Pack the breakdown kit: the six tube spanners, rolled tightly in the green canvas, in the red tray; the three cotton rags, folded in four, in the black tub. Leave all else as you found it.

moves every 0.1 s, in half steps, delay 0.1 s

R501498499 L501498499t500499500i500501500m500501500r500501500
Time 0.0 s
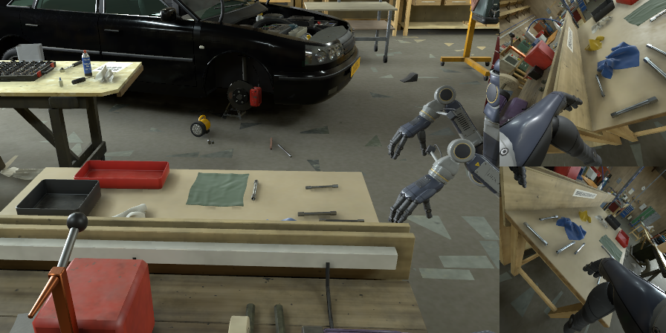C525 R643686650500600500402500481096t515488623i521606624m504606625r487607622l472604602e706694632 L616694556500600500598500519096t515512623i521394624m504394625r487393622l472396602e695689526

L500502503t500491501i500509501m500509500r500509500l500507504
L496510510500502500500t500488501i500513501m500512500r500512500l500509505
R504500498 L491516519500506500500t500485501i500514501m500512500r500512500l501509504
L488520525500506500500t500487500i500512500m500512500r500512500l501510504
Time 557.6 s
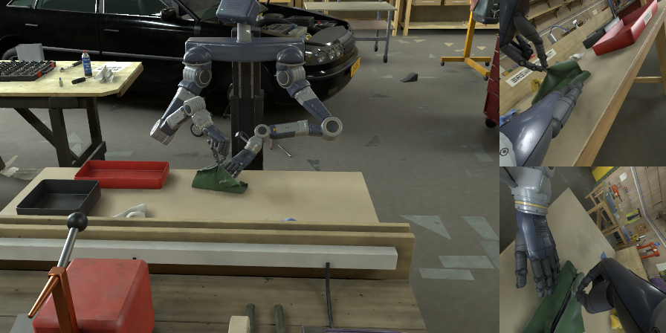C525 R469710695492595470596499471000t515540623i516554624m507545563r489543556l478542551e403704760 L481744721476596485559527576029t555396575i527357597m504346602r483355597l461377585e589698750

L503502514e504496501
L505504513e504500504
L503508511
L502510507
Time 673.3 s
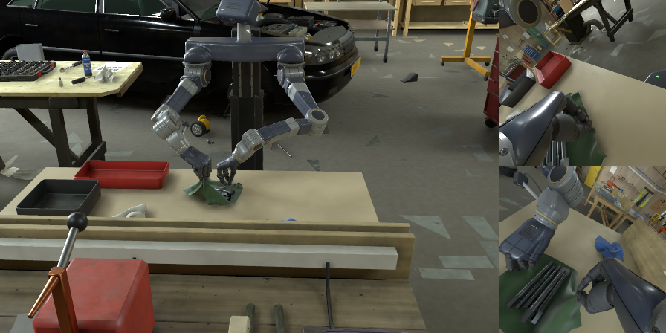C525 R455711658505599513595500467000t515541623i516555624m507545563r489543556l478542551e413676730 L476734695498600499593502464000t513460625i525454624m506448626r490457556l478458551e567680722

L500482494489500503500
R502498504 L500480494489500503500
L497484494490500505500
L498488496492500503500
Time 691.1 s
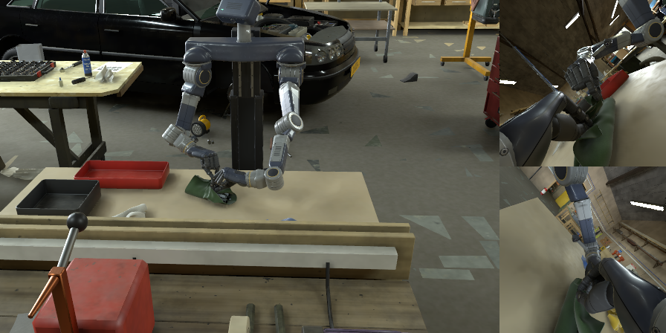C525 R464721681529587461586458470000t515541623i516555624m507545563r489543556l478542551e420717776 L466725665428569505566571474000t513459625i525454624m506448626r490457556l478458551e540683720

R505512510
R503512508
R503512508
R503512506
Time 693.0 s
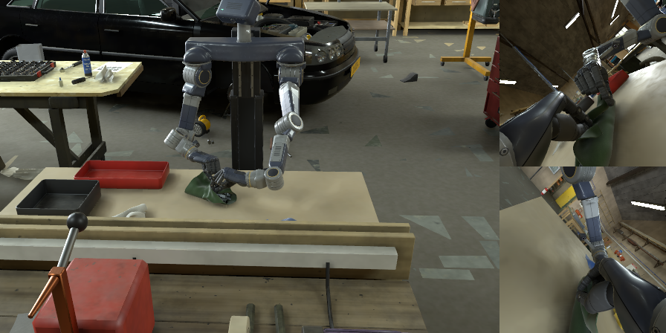C525 R465727683529587461586458470000t514541623i516554624m507545563r489543556l478542551e423719779 L466725665428569505566571474000t513459625i525454624m506448626r490457556l478458551e540683720

hold
hold
Rt502495503i499505502m499499505r501498505l501498504
Rt503498503i500501502m499498511r501497510l501497509
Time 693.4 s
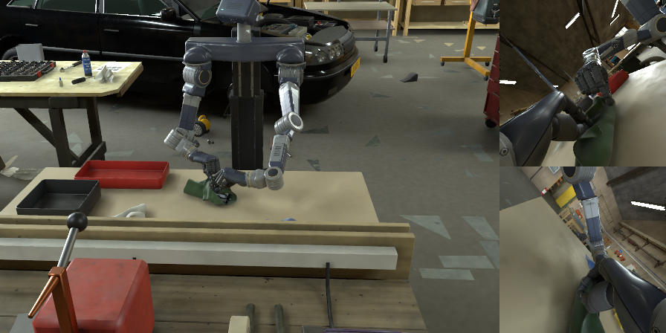C525 R465727683529587461586458470000t512544622i517552624m507545563r489543556l478542551e423719780 L466725665428569505566571474000t513459625i525454624m506448626r490457556l478458551e540683720

Rl501498508
Rt501502500i500497500m500500506
R501504501t501509497i501491497m500501501l500500501
Rt503519492i503481492m500500497r500500498l500500498
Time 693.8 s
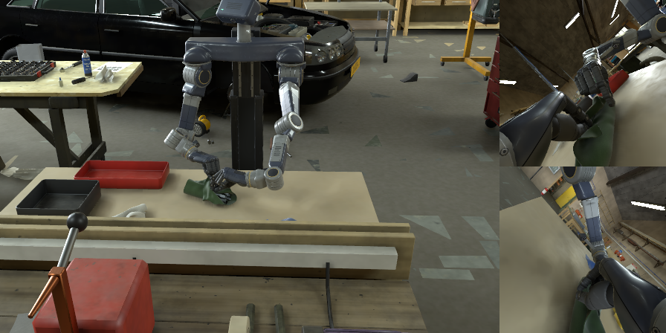C525 R465727683529587461586458470000t514541624i516553626m506543574r490540566l479539559e423719780 L466725665428569505566571474000t513459625i525454624m506448626r490457556l478458551e540683720

Rt502514495i502486495r500500497l501500497
Rt501504499i500496499m500500497
Rt502502499i500498499m500500497r500500497l501501497 L502498504500500500500
Rt502503499i501497499m500500497r500500497
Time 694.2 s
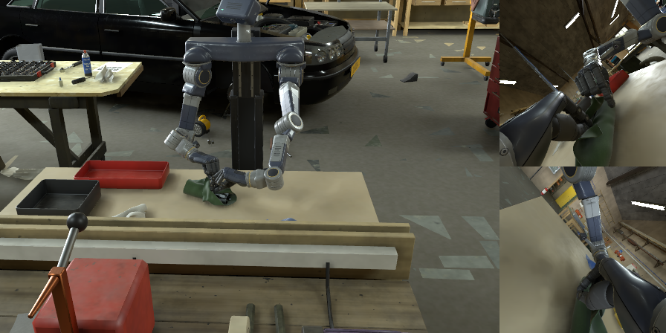C525 R465727683529587461586458470000t513542624i516553626m506543570r490540563l479539557e423719780 L466725665428569505566571474000t513459625i525454624m506448626r490457556l478458551e540683720

Rm500500497r500501498l500501498
Rr499501499
Rm500501500
Rm500500501
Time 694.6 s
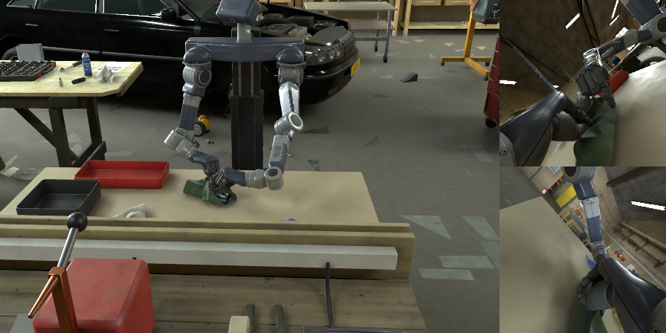C525 R465727683529587461586458470000t514542624i517553626m506544567r490541560l479540554e423719780 L466725665428569505566571474000t513459625i525454624m506448626r490457556l478458551e540683720

hold
R500494503501504501500t501501499i500499499r500500501l500500501
R499484507506512503500t501488501i499512501m500500503r500500502l500500502
R498474511507518504500t500473501i498527501m500500505l500500503
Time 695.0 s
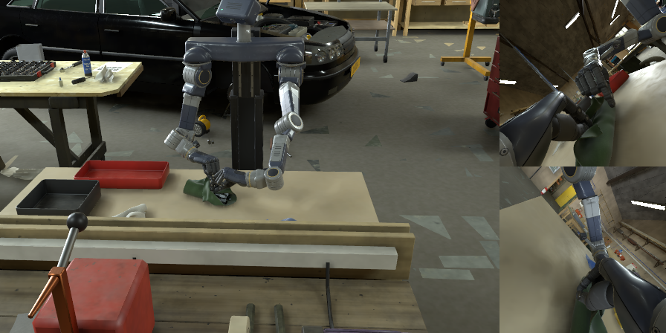C525 R465726684528588461585459468000t514541624i517553626m506544568r490541561l479540555e424720780 L466725665428569505566571474000t513459625i525454624m506448626r490457556l478458551e540683720

R496464516510524507500t500469500i498530500m500500505r500500502l500500503
R493464513513530507500t500478499i499521499m500500502r500500502
R493468507513532504500i500509499m500500502r500500502
R493476502511532502500m500500501r500500502l500500501
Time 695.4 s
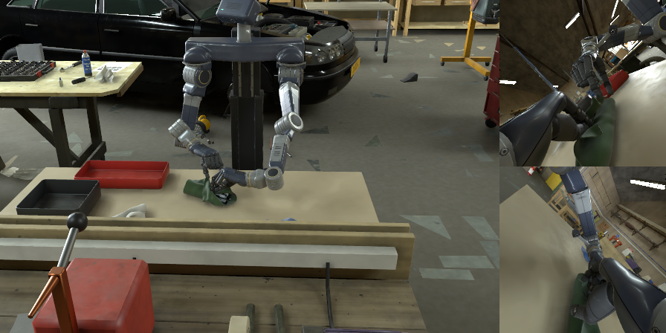C525 R463720686517592464578465448038t514510624i515584626m506543573r490541563l478540558e425720781 L466725665428569505566571474000t513459625i525454624m506448626r490457556l478458551e540683720

R493480499511532502500r500500502
R493484499511532502500i500499500l501499501
R494484497511532502500t501501500
R493484496510532501500t500501500
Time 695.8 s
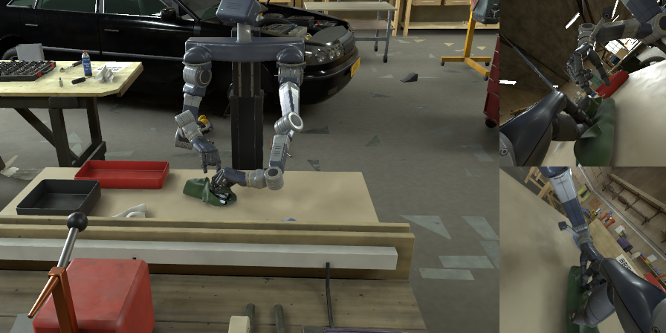C525 R461716686507595470564472428041t515508624i515585626m506543574r490541566l479540559e425719778 L466725665428569505566571474000t513459625i525454624m506448626r490457556l478458551e540683720

R491484495510532501500
R491486495511532502500
R491488495511532502500
R493488493510532501500
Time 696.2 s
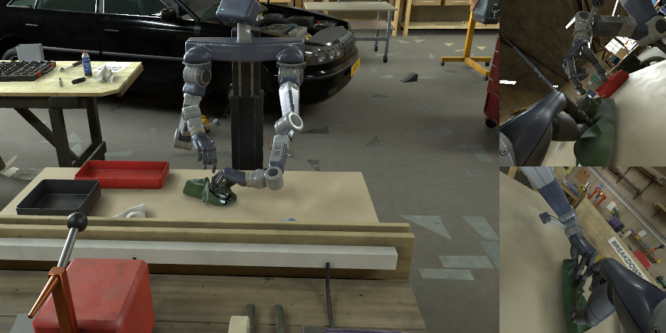C525 R459713685500597477544480413040t515509624i515585626m506543574r490541566l479539559e423718772 L466725665428569505566571474000t513459625i525454624m506448626r490457556l478458551e540683720

R491490492510532501500
R493492490511532500500
R493494490513532498500
R493496490513532495500
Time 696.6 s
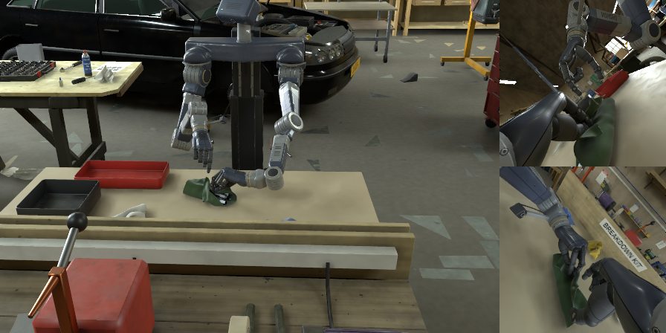C525 R456711683495599486521487403040t515509624i515585626m506543574r490541566l479539559e423714764 L466725665428569505566571474000t513459625i525454624m506448626r490457556l478458551e540683720

R493496490513532495500
R491496489513530495500e497480462
R491498489513530495500e499478463
R491500489513532495500e504480466
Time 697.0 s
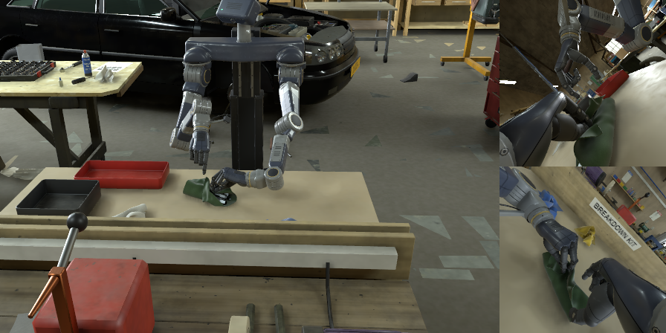C525 R455711680497600497498497400040t515509624i515585626m506543574r490541566l479539559e423711756 L466725665428569505566571474000t513459625i525454624m506448626r490457556l478458551e540683720

R492502488513532495500
R492502488513530495500
R494502489513530495500
R493502490513530495500
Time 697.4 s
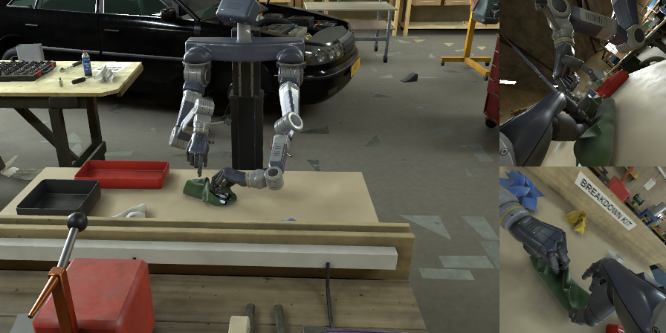C525 R453711678502600507474507404040t515509624i515585626m506543574r490541566l479539559e425707750 L466725665428569505566571474000t513459625i525454624m506448626r490457556l478458551e540683720

R493502490513528495500
R493500490510524495500
R495500493506516497500
R497500497504510498500
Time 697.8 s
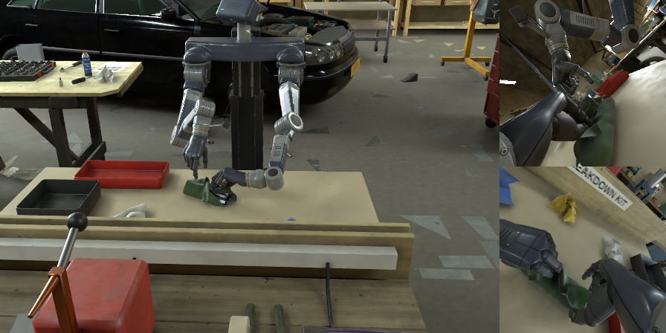C525 R451712676507599514456516412040t515509624i515585626m506543574r490541566l479539559e427704745 L466725665428569505566571474000t513459625i525454624m506448626r490457556l478458551e540683720

hold
hold
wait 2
R501498501t500497501i501504500m500500507r500499502
Rt500490501i502512500m499508527r500496515l501497508
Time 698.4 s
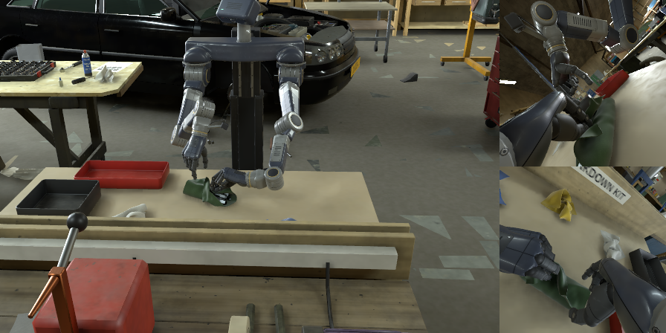C525 R451712675508598516453518413040t515509624i515585626m506543574r490541566l479539559e427703745 L466725665428569505566571474000t513459625i525454624m506448626r490457556l478458551e540683720

Rt500483500i504517500m498535546r498515544l500503531
Rt500483498i505515498m498558540r495552553l496530547
Ri502509498m499552521r498566536l492560535
Ri502504499r500544511l492559510
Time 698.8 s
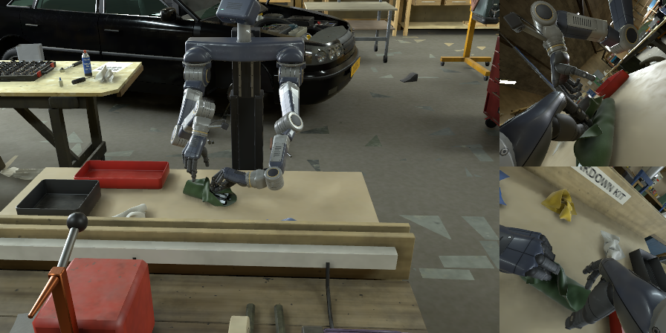C525 R451712675508598516454518413095t515490623i520604624m504596626r486584623l475568609e427703745 L466725665428569505566571474000t513459625i525454624m506448626r490457556l478458551e540683720

Ri501502500m500511500r501519498l497532495
Rr500509498l500511495
Rl500507496
hold
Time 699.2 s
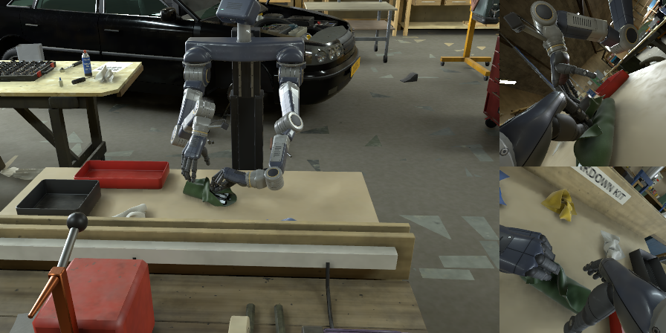C525 R451712675508598516454518413096t515488623i521606624m504606626r487605622l472600605e427703745 L466725665428569505566571474000t513459625i525454624m506448626r490457556l478458551e540683720

hold
hold
hold
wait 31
R500502503499500501500t500505501i500494501m500495499r500495500l500497501
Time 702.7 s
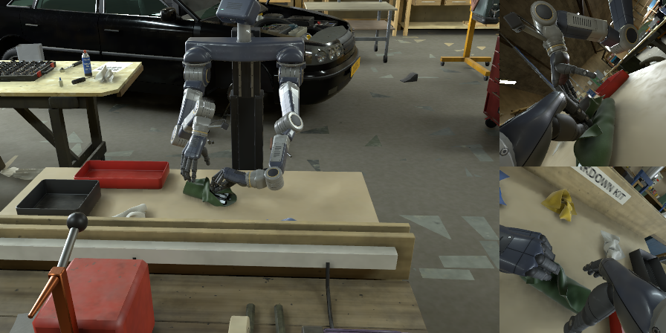C525 R451712675508598516454518413096t515488623i521606624m504606626r487607621l472603603e427703745 L466725665428569505566571474000t513459625i525454624m506448626r490457556l478458551e540683720

R500506503
R501510501497500500500t500504501m500495500r500495500
R501510501496500502500r500498500
R500510503
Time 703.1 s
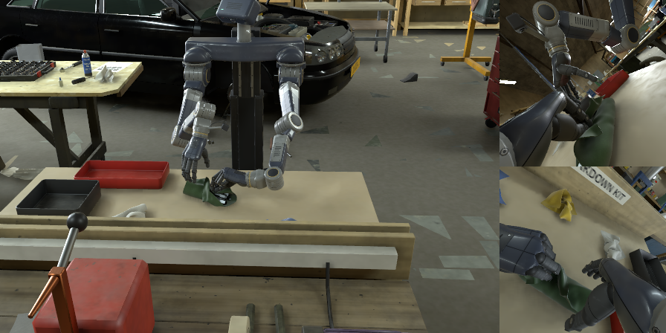C525 R451714675507599514453516413092t515493624i521600625m504600625r487601621l473597606e427705746 L466725665428569505566571474000t513459625i525454624m506448626r490457556l478458551e540683720

R501510501497500503500
R500510500
R501510501497498500500
R500510503497498500500
